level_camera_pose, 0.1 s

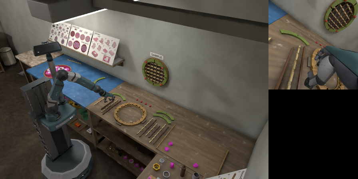R -268 1293 1561, 0 100 0, 90 0 43, 29, tips 16 16 107, 16 78 108, 7 43 74. Base. Camera 1393, -1 59 81, 100 1 0
R433823640500600500590500543029t500500500i500500500m500500500 B500500500

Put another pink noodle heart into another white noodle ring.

R433823640500600500590500543030t500499500 B558500500
